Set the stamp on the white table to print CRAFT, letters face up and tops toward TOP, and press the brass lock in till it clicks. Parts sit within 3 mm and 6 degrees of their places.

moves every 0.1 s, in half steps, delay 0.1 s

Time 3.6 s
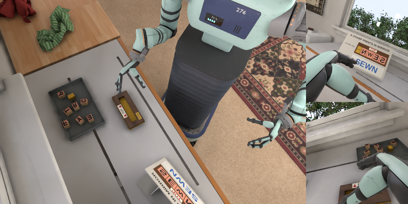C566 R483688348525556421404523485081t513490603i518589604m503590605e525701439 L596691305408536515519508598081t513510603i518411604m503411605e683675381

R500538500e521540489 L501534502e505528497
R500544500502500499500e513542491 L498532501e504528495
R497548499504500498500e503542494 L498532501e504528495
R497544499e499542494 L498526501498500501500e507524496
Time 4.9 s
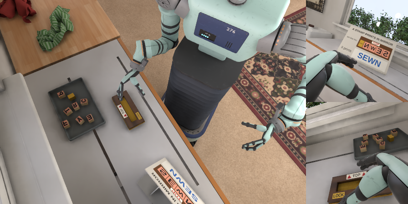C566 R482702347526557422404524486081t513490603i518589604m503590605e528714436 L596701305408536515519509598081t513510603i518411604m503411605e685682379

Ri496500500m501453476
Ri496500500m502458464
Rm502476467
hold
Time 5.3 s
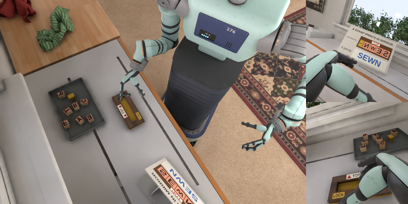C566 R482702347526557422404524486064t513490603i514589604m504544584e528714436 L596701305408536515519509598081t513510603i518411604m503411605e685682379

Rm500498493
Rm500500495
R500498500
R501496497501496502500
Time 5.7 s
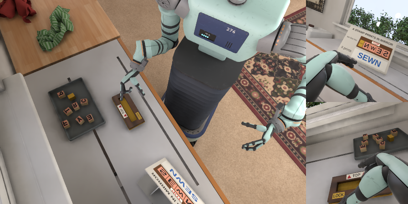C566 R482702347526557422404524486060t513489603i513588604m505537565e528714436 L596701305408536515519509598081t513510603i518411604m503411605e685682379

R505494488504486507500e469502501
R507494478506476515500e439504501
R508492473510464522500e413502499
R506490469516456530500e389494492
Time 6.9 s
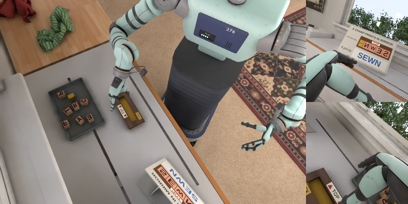C566 R468697340505599485440491420060t513489603i513588604m505537563e462689429 L596701305408536515519509598081t513510603i518411604m503411605e685682379

R401426535536492542500e434372504
R412422538532496535500e455386509
R429428536526500527500e470404512
R448442530518502520500e482428509
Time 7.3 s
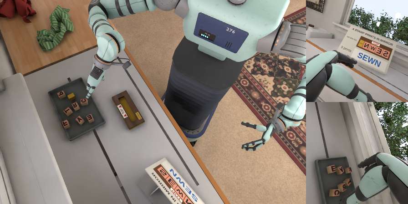C566 R445681348474596512450497414060t513489603i513588604m505537563e446661430 L596701305408536515519509598081t513510603i518411604m503411605e685682379

R467458522512502514500e490454507
R484480513
R496492505
hold
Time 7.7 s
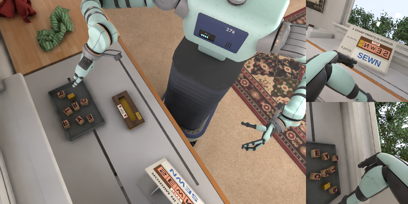C566 R437672353464591522449500414060t513489603i513588604m505537563e443650432 L596701305408536515519509598081t513510603i518411604m503411605e685682379

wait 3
R503496501
R504496503
hold
hold
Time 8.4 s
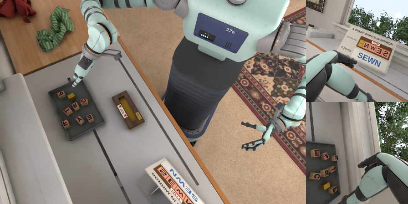C566 R437672353464591522449500414060t513489603i513588604m505537563e443650432 L596701305408536515519509598081t513510603i518411604m503411605e685682379

hold
R501500502501492502500t500505501i500494501
R498506501500482500500t500511501i500489501
R496512502498474501500t500512501i500488500
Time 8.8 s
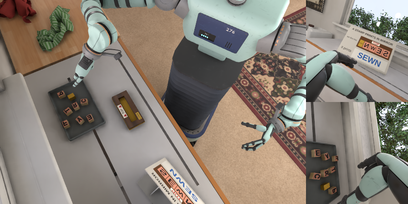C566 R437673353463591520453500412056t513492604i513583606m505537563e443651433 L596701305408536515519509598081t513510603i518411604m503411605e685682379

R497516504498466501500t500513500i500492499
R497516504500464500500t500512500i500492499
R495516503499464498500t500512500i500489500
R494518501497464499500t500504500i500495500
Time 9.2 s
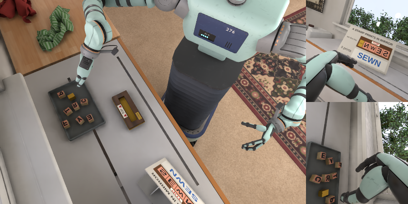C566 R436677353459591510476500403034t513508605i513571605m505537563e445654440 L596701305408536515519509598081t513510603i518411604m503411605e685682379

R496518500498464501500t501515498i501485498m500500498e514530526
R495518503500462500500t500502500i500497500m500499500e514528522
R495518503500462500500t500502500
R495518503500464500500m500500501
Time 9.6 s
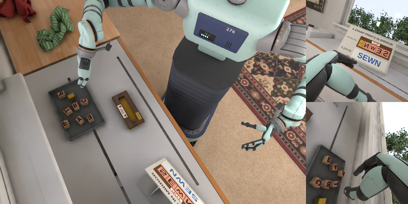C566 R434681352459591498504499400019t513517604i513560605m505536562e448660446 L596701305408536515519509598081t513510603i518411604m503411605e685682379

R496518502500464500500
R496520500500464500500
R494518501499464498500
R495518503499464498500
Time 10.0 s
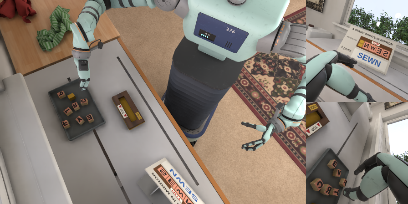C566 R433686352461591486531499405022t513515604i513563605m505537562e450664449 L596701305408536515519509598081t513510603i518411604m503411605e685682379

R495518503498462501500e507524492
R496518500498462501500
R496520500500464500500
R494520501502464499500
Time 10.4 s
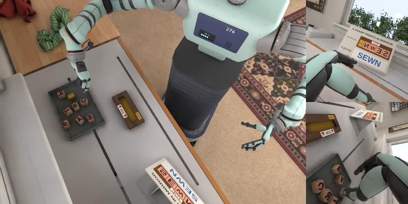C566 R432691352468591475557498418022t513515604i513563605m505537562e452668447 L596701305408536515519509598081t513510603i518411604m503411605e685682379

R494518501500464500500
R494518501500464500500
R494518501500464500500
R494518501500464500500
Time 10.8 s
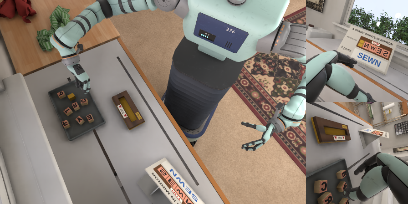C566 R431696351476592467577497436022t513515604i513563605m505537562e451670443 L596701305408536515519509598081t513510603i518411604m503411605e685682379

R494518501500464500500
R496520500502464499500
R496520500502464499500
R493518499500464500500
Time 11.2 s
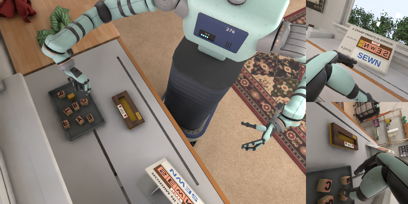C566 R429701351487592462592497460022t513515604i513563605m505537562e450671436 L596701305408536515519509598081t513510603i518411604m503411605e685682379

R493518499500464500500
R494518501501464502500
R496518500501464502500
R495520498503464501500
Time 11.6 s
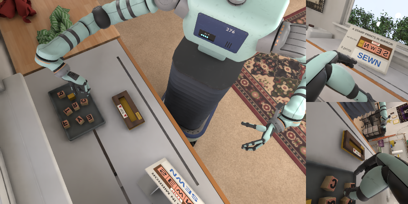C566 R428705351498592460599497488022t513515604i513563605m505537562e449670427 L596701305408536515519509598081t513510603i518411604m503411605e685682379

R495520498503466501500
R496516500500472500500
R497510499500478500500
R498504501501488502500
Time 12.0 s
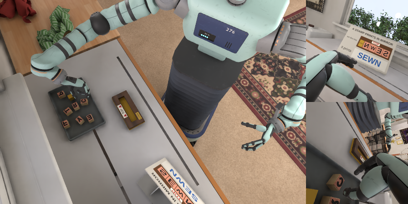C566 R427710350508592461599496512022t513515604i513563605m505537562e449668416 L596701305408536515519509598081t513510603i518411604m503411605e685682379

hold
hold
R501510502
R501526502
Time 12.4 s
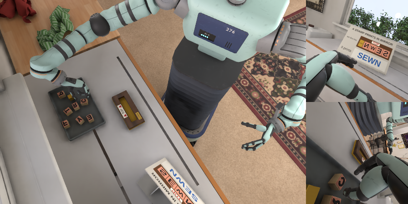C566 R427711350509592461599497515022t513515604i513563605m505537562e449667413 L596701305408536515519509598081t513510603i518411604m503411605e685682379

R501528502
R503524501
R503516501
R501510502t500503500i500497500
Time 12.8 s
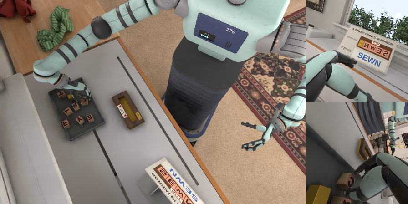C566 R427718350509592462599496515022t513515604i513563605m505537562e450670412 L596701305408536515519509598081t513510603i518411604m503411605e685682379

R500504500t500505500i500495500
R500500500t500505500
Rt500502500i500498500
R501498502t500503499i500497499m500500498
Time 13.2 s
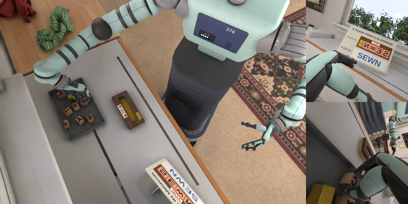C566 R426719350509592462599497515015t513520604i513559605m505537562e451670411 L596701305408536515519509598081t513510603i518411604m503411605e685682379

Rm500500497
hold
R501494502t500503500m500500498
R501486502
R501476502m500500499
R503462501
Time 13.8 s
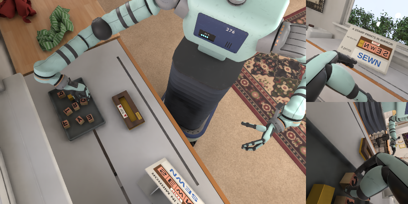C566 R426718350509592462599497515015t513520604i513558605m505537559e450670411 L596701305408536515519509598081t513510603i518411604m503411605e685682379

R505454502
R522462504500504500500
R543474504500510500500
R557482505499520498500
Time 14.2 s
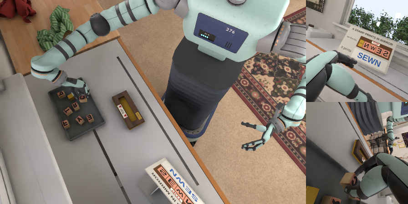C566 R428710350508592462599497513014t513521604i513558605m505537559e449668416 L596701305408536515519509598081t513510603i518411604m503411605e685682379

R560484506499530498500
R553490506499536498500
R543492504499536498500e519530551
R536494503499536498500
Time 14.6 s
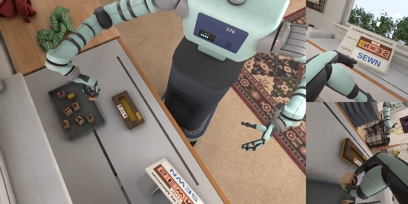C566 R440708351499592461600498493014t513521604i513558605m505537559e451673430 L596701305408536515519509598081t513510603i518411604m503411605e685682379

R531496504499538498500
R529496503499536498500
R526496502499536498500
R524496503499536498500
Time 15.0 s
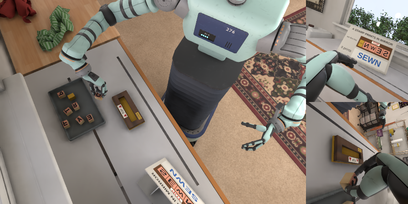C566 R447707352488592463593497462014t513521604i513558605m505537559e455679441 L596701305408536515519509598081t513510603i518411604m503411605e685682379

R524496503500536500500
R523498501500536500500
R521496500498536501500
R519496501498536501500
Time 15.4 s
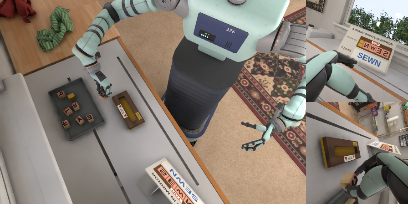C566 R451707352479592468580497441014t513521604i513558605m505537559e458680446 L596701305408536515519509598081t513510603i518411604m503411605e685682379

R519498501500536500500e517516516
R519498501499536498500
R519498501499536498500
R519498501500536500500
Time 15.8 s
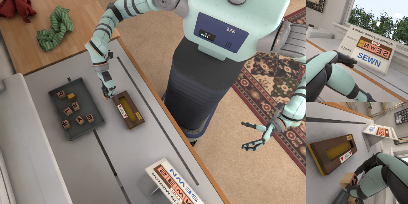C566 R455707352471592474561497421014t513521604i513558605m505537559e461683450 L596701305408536515519509598081t513510603i518411604m503411605e685682379

R516496500498536501500
R516496500498536501500
R516498500500536500500e518526488
R514498501500536500500e520528482
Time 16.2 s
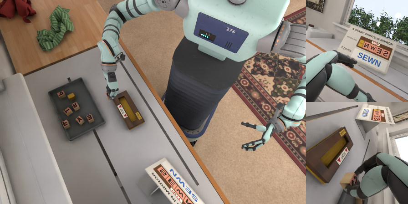C566 R458707352465592483537496407014t513521604i513558605m505537559e464687450 L596701305408536515519509598081t513510603i518411604m503411605e685682379

R514498501500536500500e519528481
R516496500500536500500e519528476
R513498500500536500500e521528471
R512498501500536500500e523530467
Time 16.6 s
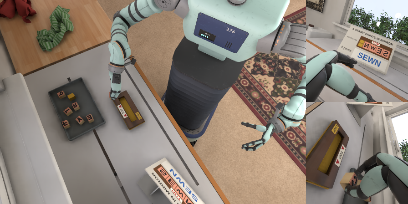C566 R461707352462592493510496401014t513521604i513558605m505537559e469693446 L596701305408536515519509598081t513510603i518411604m503411605e685682379

R513498500500536500500e526530463
R512498501501536502500e531530461
R512498501501536502500e535532459
R513498500500536500500
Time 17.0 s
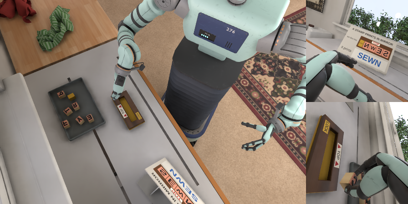C566 R463708352461592504482497402014t513521604i513558605m505537559e475700439 L596701305408536515519509598081t513510603i518411604m503411605e685682379

R512498501500536500500
R512498501500536500500
R512500501500536500500
R510500501501536502500
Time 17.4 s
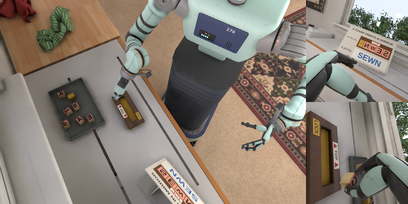C566 R466708352464592514456496410014t513521604i513558605m505537559e484707429 L596701305408536515519509598081t513510603i518411604m503411605e685682379

R510498501501536502500
R510500501500538500500
R509502500500538500500e550510457
R509500500500536500500
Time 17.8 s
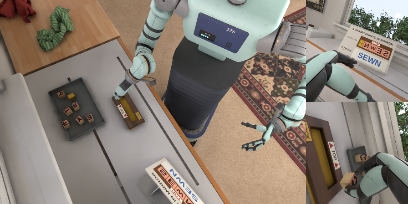C566 R468708353469592524433497426014t513521604i513558605m505537559e497711419 L596702305408536515519509598081t513510603i518411604m503411605e685682379

R508500502501534502500
R506500503501528502500
R505500502500522500500
hold
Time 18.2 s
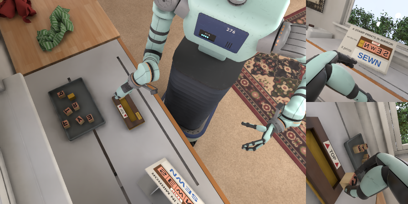C566 R470709353476592531416496446014t513521604i513558605m505537559e506712411 L596701305408536515519509598081t513510603i518411604m503411605e685682379

hold
hold
R499498503500500500500
R498500501t499504499i500496500
R498510501504502498500t500509498i501491499m500500499
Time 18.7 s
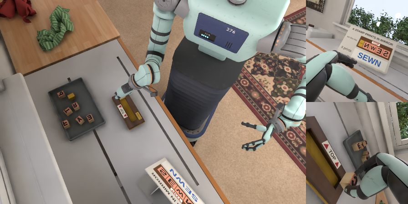C566 R471709353478592532414497450014t513521604i513558605m505537559e509712410 L596701305408536515519509598081t513510603i518411604m503411605e685682379

R499520498t501515496i502485496m500500498
R500522500502502499500m500500497
R499522503i502486496
R499520503499500498500t501513497i501488497m500500498
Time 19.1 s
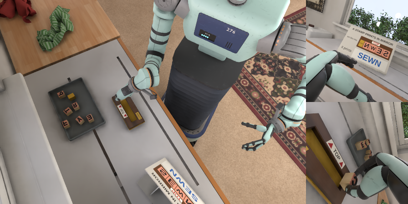C566 R471713352479592534413498451013t512522604i513557605m505537557e508712410 L596701305408536515519509598081t513510603i518411604m503411605e685682379

R499516503t501512497i501489497m500500498
R497510504t501511497i501490497e488500511
R497506504500500500500t501508498i501493498
R499502503t500503500i500497500m500500501
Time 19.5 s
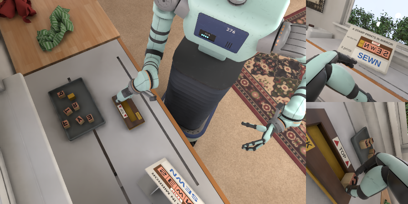C566 R470717352480592534413499451013t512522604i513557605m505537554e507713413 L596701305408536515519509598081t513510603i518411604m503411605e685682379

Rt500499500i500501500
R499500503t500499500i500501500
Rt500498500i500502500
R499498503t500498500i500502500
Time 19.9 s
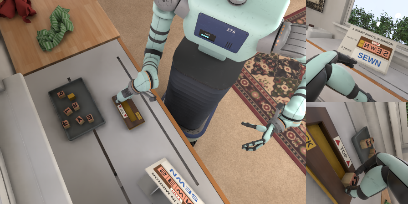C566 R470718353480592534413499451015t512520604i513559605m505537555e506713414 L596701305408536515519509598081t513510603i518411604m503411605e685682379

Rt500496500i500503500
Rm500500501
Ri500502500m500500504
Rm500500505
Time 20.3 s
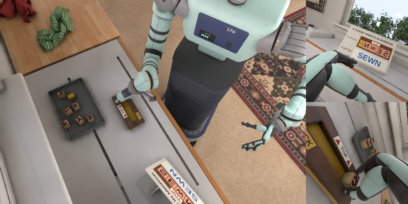C566 R470718353480592534413499451020t512517604i513562605m505537555e506713414 L596701305408536515519509598081t513510603i518411604m503411605e685682379

Rm500500505
hold
Rm500500502
hold
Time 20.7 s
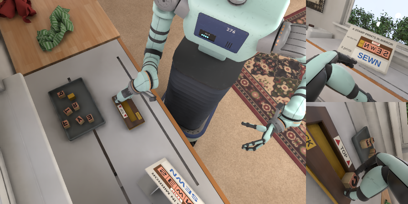C566 R470718353480592534413499451021t512516604i513563605m505536562e506713414 L596701305408536515519509598081t513510603i518411604m503411605e685682379

Rm500500501
hold
hold
hold
R497498504
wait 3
R501488502
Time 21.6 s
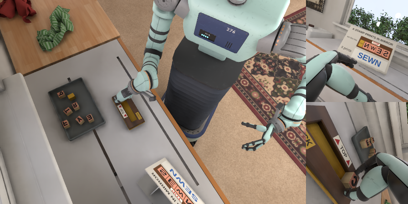C566 R470718353480592534413499451021t512516604i513563605m505536562e506713414 L596701305408536515519509598081t513510603i518411604m503411605e685682379

R501478502
R499470503
R497464506500498500500
R494472523498492501500
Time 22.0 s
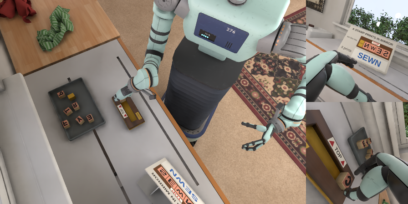C566 R470713353480592534413499451021t512516604i513563605m505536562e508712412 L596701305408536515519509598081t513510603i518411604m503411605e685682379

R487484543495484503500
R477490555493474504500e447502587
R469490560495466503500e429490604
R464490551497464504500e423476602
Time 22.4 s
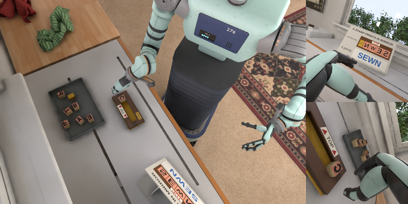C566 R466710362473592527422495438021t512516604i513563605m505536562e502713422 L596701305408536515519509598081t513510603i518411604m503411605e685682379

R461490537496464502500
R458490527498464501500
R459490520498462501500
R457492514500462500500
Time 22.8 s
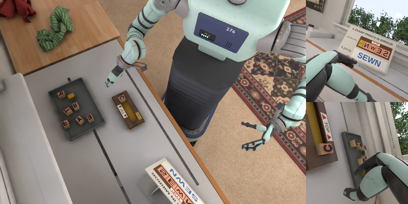C566 R457708369465592517442493419021t512516604i513563605m505536562e486705443 L596701305408536515519509598081t513510603i518411604m503411605e685682379

R456492508501464502500
R455494501501464502500
R454494495501462502500
R452496492501462502500
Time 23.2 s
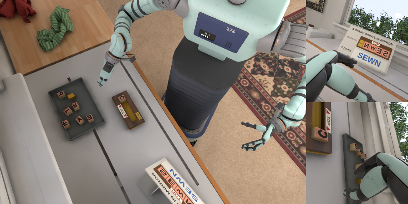C566 R448707369461592507467494406021t512516604i513563605m505536562e473692457 L596701305408536515519509598081t513510603i518411604m503411605e685682379

R453496489501462502500
R453496484501464502500
R453498480501464502500
R453498475501462502500
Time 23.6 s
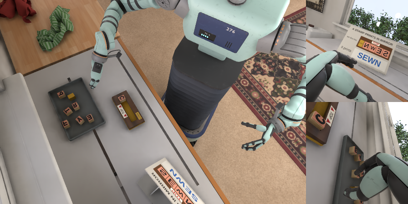C566 R437707366459591497495495400021t512516604i513563605m505536562e465681461 L596701305408536515519509598081t513510603i518411604m503411605e685682379

R453500471501462502500
R454502466501464502500
R454502461501464502500
R457504453501462502500e476498443
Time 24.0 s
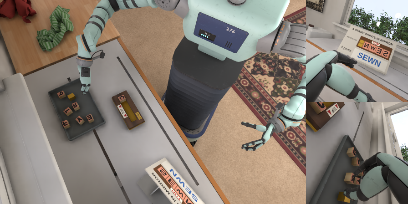C566 R427708358460591487523496403021t512516604i513563605m505536562e458673457 L596701305408536515519509598081t513510603i518411604m503411605e685682379

R461506448500464500500e480510429
R471508450500470500500
R481506456500478500500
R491500475500488500500
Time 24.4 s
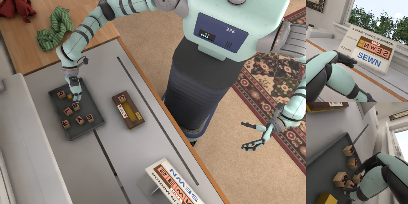C566 R419710347465591478546497411021t512516604i513563605m505536562e453674443 L596701305408536515519509598081t513510603i518411604m503411605e685682379

R499498494
hold
hold
hold
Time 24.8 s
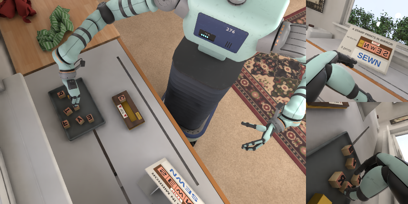C566 R418711345466591477549497413021t512516604i513563605m505536562e452674438 L596701305408536515519509598081t513510603i518411604m503411605e685682379

hold
hold
R503496501
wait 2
R502512499
R502526499
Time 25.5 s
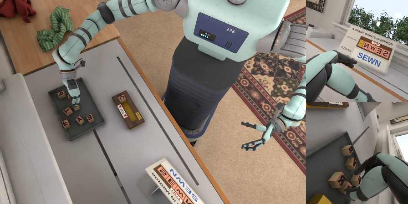C566 R418711345466591477549497413021t512516604i513563605m505536562e452674438 L596701305408536515519509598081t513510603i518411604m503411605e685682379

R503528501
R503524501
R501518502
R503510501t500503500i500497500
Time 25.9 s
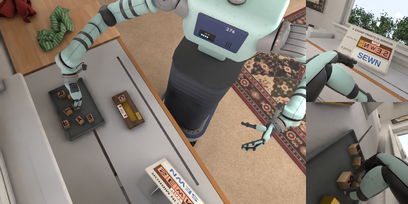C566 R418718344466591477549497413021t512516604i513563605m505536562e454677437 L596701305408536515519509598081t513510603i518411604m503411605e685682379

R503504501t500505500i500495500
R501502502i500495500
Rt500502500i500498500
Rt500503499i500497499m500500499
